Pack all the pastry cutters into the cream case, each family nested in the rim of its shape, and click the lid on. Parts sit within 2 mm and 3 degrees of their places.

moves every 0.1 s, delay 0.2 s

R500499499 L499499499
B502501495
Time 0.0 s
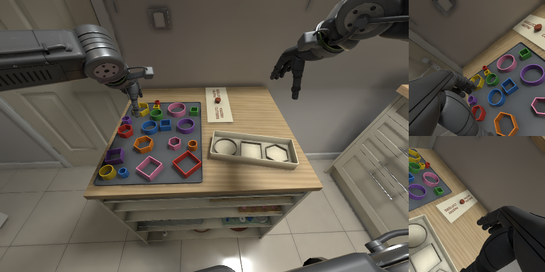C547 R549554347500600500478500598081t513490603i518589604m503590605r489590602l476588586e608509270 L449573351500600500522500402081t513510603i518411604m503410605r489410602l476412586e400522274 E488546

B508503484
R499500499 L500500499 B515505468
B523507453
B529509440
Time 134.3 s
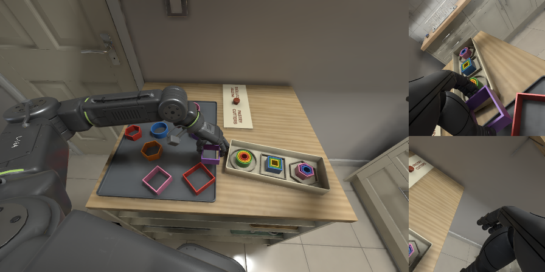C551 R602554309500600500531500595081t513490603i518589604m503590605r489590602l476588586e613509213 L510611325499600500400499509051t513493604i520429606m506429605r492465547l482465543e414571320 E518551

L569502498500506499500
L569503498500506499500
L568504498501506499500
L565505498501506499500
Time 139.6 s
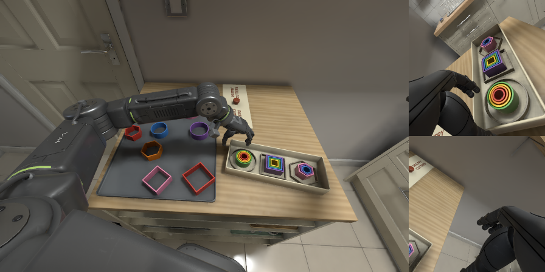C551 R602554309499600500531500595081t513490603i518589604m503590605r489590602l476588586e613509213 L521613339501600498401500484066t512500604i520422605m506421605r492466555l482467550e424576323 E518551

L434499524501481500500
L434500524500481500500
L434500524500481500500
L435501524500481501500
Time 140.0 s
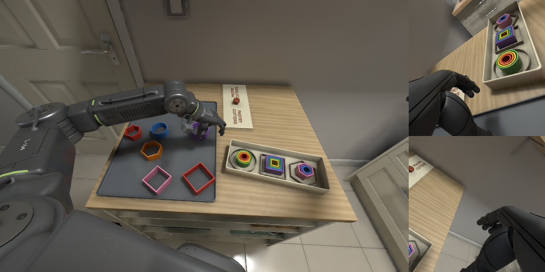C551 R602554309500600500531500595081t513490603i518589604m503590605r489590602l476588586e613509213 L499613347501600499407501463066t512500604i520422605m506421605r492466555l482467550e407572314 E518551

L435502524500481501500
L435503524500481501500
L435504524501481501500
L439506522501482501500
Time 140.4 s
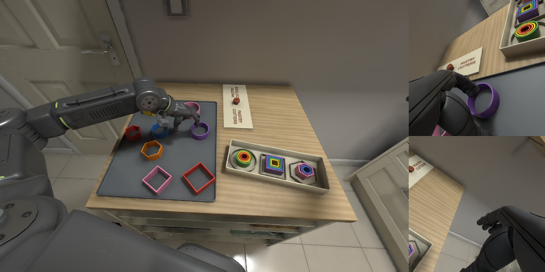C551 R602554309500600500531500595081t513490603i518589604m503590605r489590602l476588586e613509213 L478614355501600499417500444066t512500604i520422605m506421605r492466555l482467550e394568304 E518551

L444508520501483501500
L455510516500486501500
L466510512500490500500
L480508507
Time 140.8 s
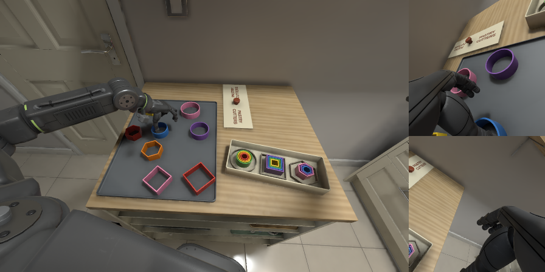C551 R602554309500600500531500595081t513490603i518589604m503590605r489590602l476588586e613509213 L459616362500600500429500429066t512500604i520422605m506421605r492466555l482467550e387564296 E518551

L490504503501497500500
hold
hold
hold
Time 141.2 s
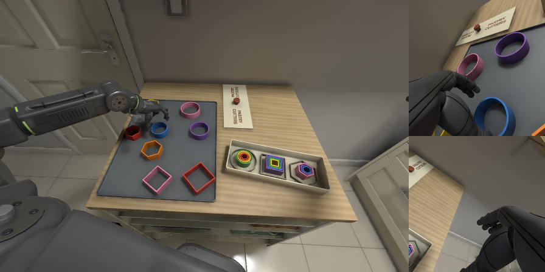C551 R602554309500600500531500595081t513490603i518589604m503590605r489590602l476588586e613509213 L454619364500600500433500425066t512500604i520422605m506421605r492466555l482467550e386563295 E518551

L500503499t500502500i500497500m500497500
L499506499t500507500i500492500m500493500
L498510500i500494500
L498512500i500497500
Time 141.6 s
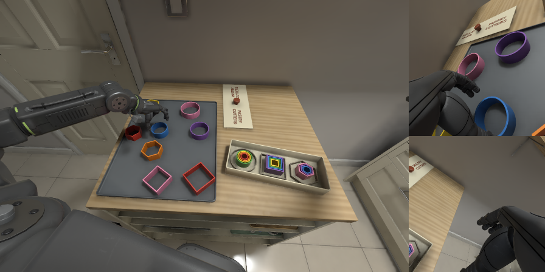C551 R602554309500600500531500595081t513490603i518589604m503590605r489590602l476588586e613509213 L454619364500600500433501425073t512503605i520418606m506418605r492466555l482467550e386563295 E518551

L499514499
L499515499
L500513499
L500510499
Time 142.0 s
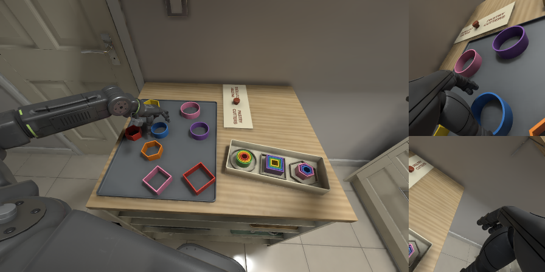C551 R602554309500600500531500595081t513490603i518589604m503590605r489590602l476588586e613509213 L453624364500600500433500425080t512507604i520414605m506415605r492466555l482467550e387564295 E518551

L500506499
hold
hold
hold
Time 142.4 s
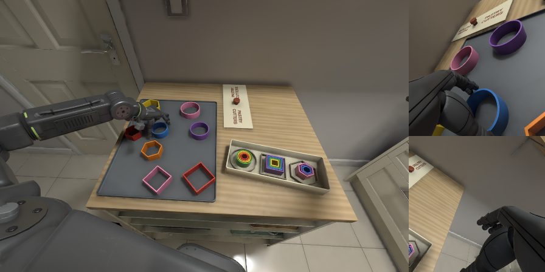C551 R602554309500600500531500595081t513490603i518589604m503590605r489590602l476588586e613509213 L453627365500600500433500425080t512507604i520414606m506415605r492466555l482467550e387565295 E518551

Lt500497500i500501500m500503500
Lt500494500i500503500m500505500
Lm500505500
Lt500495500i500503500m500505500
Lt500495500i500504500m500505500
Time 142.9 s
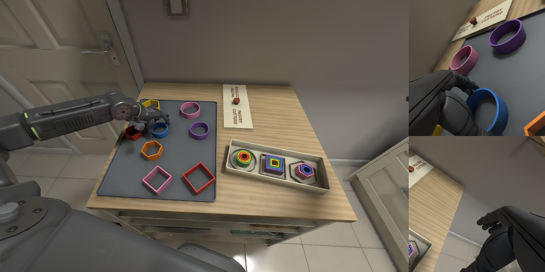C551 R602554309500600500531500595081t513490603i518589604m503590605r489590602l476588586e613509213 L453627365500600500433500425071t513502604i520418606m506419605r492466555l482467550e387565295 E518551

Lt500494500m500505500
Lt500495500i500503499m500505500
Lt500499500i500503499m499500500
Li500504500
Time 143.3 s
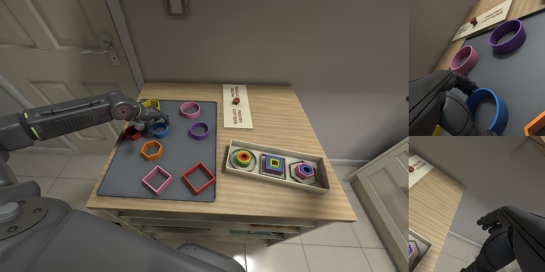C551 R602554309500600500531500595081t513490603i518589604m503590605r489590602l476588586e613509213 L453627365500600500433500425062t513497604i520422606m506423605r492466555l482467550e387565295 E518551

Lt500498500i500501500m500501500
Lt500491501i500503501m500504500
Lt501486500i500506501m500506500r500500498l500500498
L500497499t501484500i499508501m500507500l501500498
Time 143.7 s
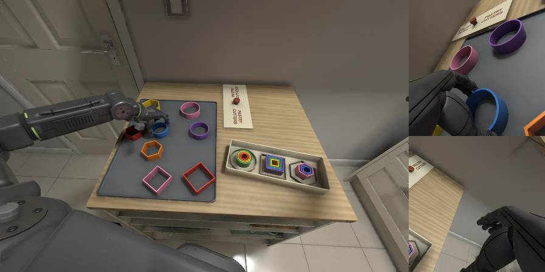C551 R602554309500600500531500595081t513490603i518589604m503590605r489590602l476588586e613509213 L453627365500600500433500425061t513497605i520423605m505423605r492466555l482467550e387565295 E518551

L500489499i499508500m500508499r500500497
L502479498l501500498
L510468495500502500500r499500498
L521464491500504500500t500486499r499500498l500500498
L537468484500508500500
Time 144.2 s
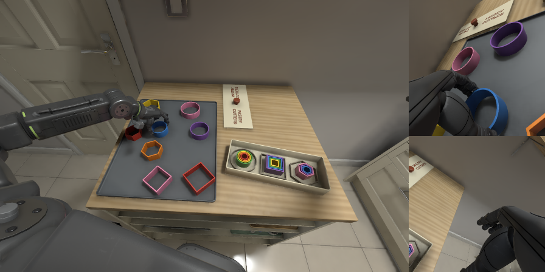C551 R602554309500600500531500595081t513490603i518589604m503590605r489590602l476588586e613509213 L454623364500600500433501425059t513496605i520424605m505424605r492466552l483467547e386564295 E518551

L550476478500510500500r500500498l500500498
L559484474500512500500
L562490472500513500500
L564493472500513500500m500506500r500499498l500499499
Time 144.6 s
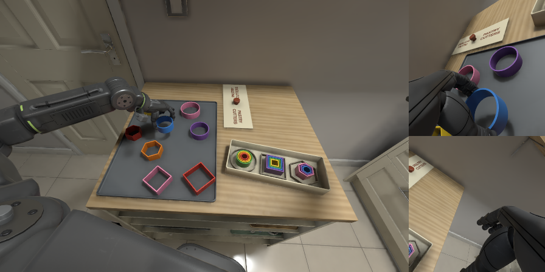C551 R602554309500600500531500595081t513490603i518589604m503590605r489590602l476588586e613509213 L466613360500600500427500431059t513496604i520424605m505424605r492466550l482467545e390566300 E518551

L564495471500513500500
L564496471500513500500
L564497471500513500500
L564498471500513499500r500499499l500499499
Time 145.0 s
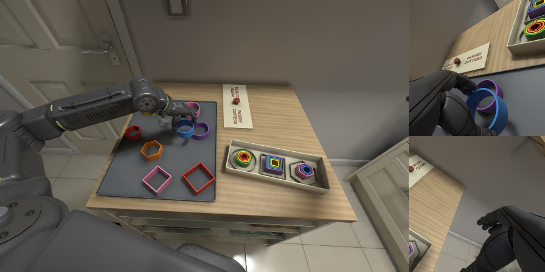C551 R602554309500600500531500595081t513490603i518589604m503590605r489590602l476588586e613509213 L487611351500600500418500443059t513496604i520424605m505424605r492466548l482466544e400572309 E518551

L564500471500513499500
L564502471500513499500
L563503472500513500500
L560504473500512500500
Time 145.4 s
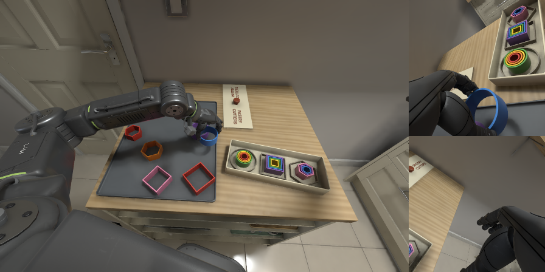C551 R602554309500600500531500595081t513490603i518589604m503590605r489590602l476588586e613509213 L510611340500600500410500457059t513496604i520424605m505424605r492465547l482465543e416578318 E518551

L555506475500511500500
L544508480500509499500
L532510485500507499500
L518507490
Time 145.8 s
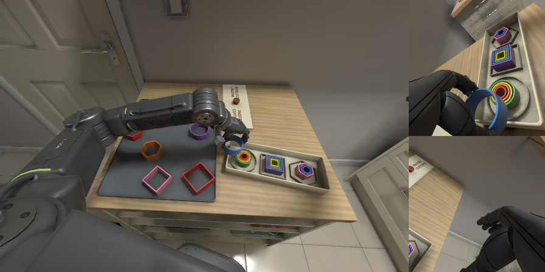C551 R602554309500600500531500595081t513490603i518589604m503590605r489590602l476588586e613509213 L527613333499600500405499468059t513496604i520424605m505424605r492465547l482465543e433582324 E518551

L508504495
hold
hold
hold
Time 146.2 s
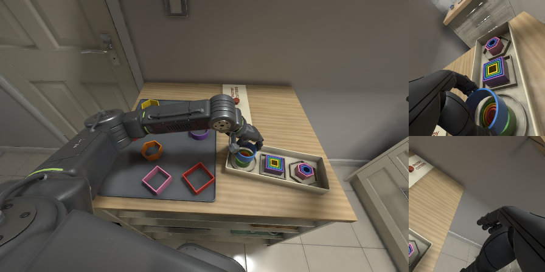C551 R601554309500600500531500595081t513490603i518589604m503590605r489590602l476588586e613509213 L534615330500600500404500473059t513496604i520424605m505424605r492465547l482465543e438584324 E518551

L498502499
L497505498
L497507498
L498508498
L499509499
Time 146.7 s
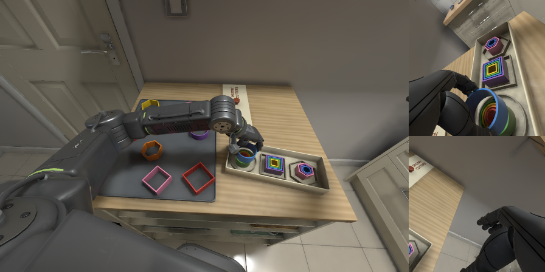C551 R602554309500600500531500595081t513490603i518589604m503590605r489590602l476588586e613509213 L534616330500600500404500473059t513496604i520424605m505424605r492465547l482465543e437585323 E518551

L499511499
L499513500501500499500
L499515499
L499516499
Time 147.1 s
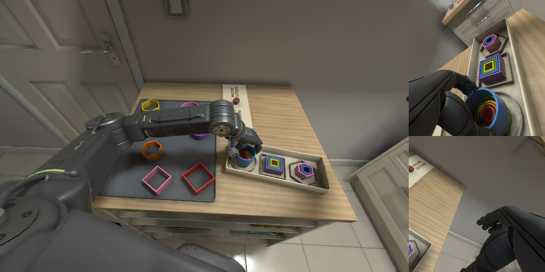C551 R602554309500600500531500595081t513490603i518589604m503590605r489590602l476588586e613509213 L534620330500600500404500473059t513496604i520424605m505424605r492465547l482465543e437586323 E518551

L499514499
L499511499
L499507499
L499504499500500500500
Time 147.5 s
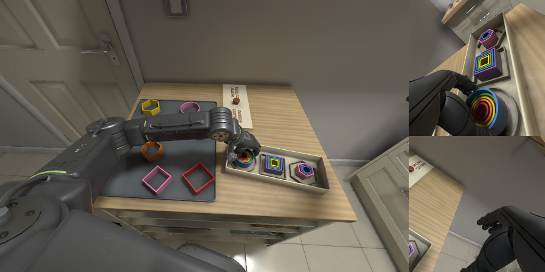C551 R602554309500600500531500595081t513490603i518589604m503590605r489590602l476588586e613509213 L534625330501600501404501473059t513496604i520424605m505424605r492465547l482465543e436589321 E518551

L499501500
hold
hold
Lt500493500i500503500m500504500
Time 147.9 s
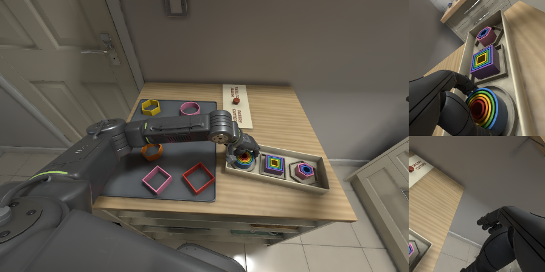C551 R602554309500600500531500595081t513490603i518589604m503590605r489590602l476588586e613509213 L534626330501600501404501473060t513497604i520424605m505424605r492465547l482465543e436589321 E518551

Lt500499500i500501500m500501500
Lt500501500i500499500m500499500
Lt500501500i500498500m500498500
Lt500501500i500497500m500497500
Lt500502500i500497500m500497500
Lt500507500i500494500m500494500r500500502l500501502
Li500496500m500496500r500501503l501502503
Lt500504500r500501506l501502504
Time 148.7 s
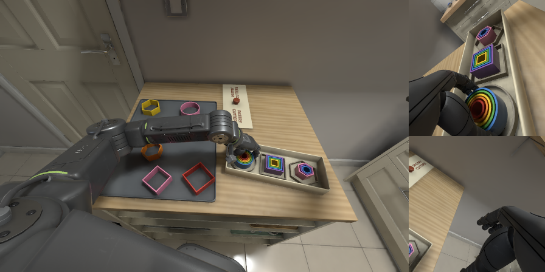C551 R602554309500600500531500595081t513490603i518589604m503590605r489590602l476588586e613509213 L534626330500600501404501473070t512501604i520418605m505419605r492465547l482465543e436589321 E518551

hold
L499494499
L499485499r500500502l500500501
L492476497500503500500l500500501
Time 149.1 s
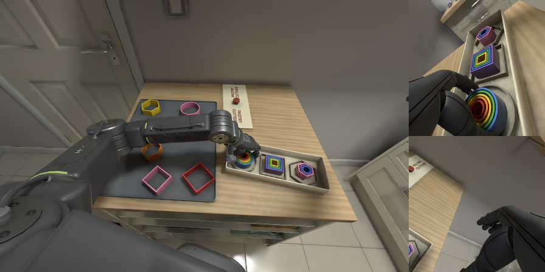C551 R602554309500600500531500595081t513490603i518589604m503590605r489590602l476588586e613509213 L534626330500600501404501473076t512505604i520416605m505417605r492466553l482467547e436589321 E518551

L480470494500507500500r500500502l500500501
L464472490500513500500l500500501
L450478486500518500500l500500502
L441485483499521500500
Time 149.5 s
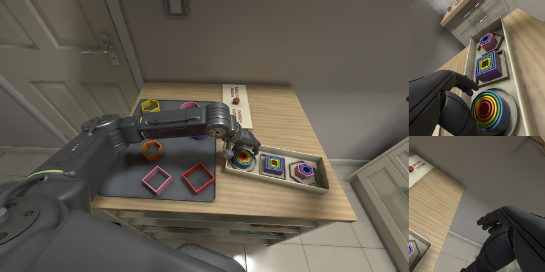C551 R602555309499600500531500595081t513490603i518589604m503590605r489590602l476588586e613509213 L529618329500600501402501479076t512506604i520416605m505417605r492466555l482467548e431585322 E518551

L436491481499523500500
L435494481499524501500
L435496481499524501500
L436497481500524501500
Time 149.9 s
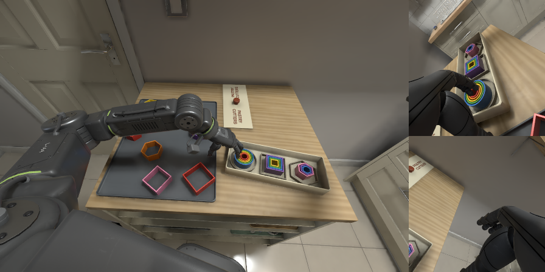C551 R602554309500600500531500595081t513490603i518589604m503590605r489590602l476588586e613509213 L509614323501600501400501503076t512506604i520416605m505417605r492466555l482467550e413579316 E518551

L436499481499524500500
L435501481499524500500
L435503481499524501500
L437505482500523501500
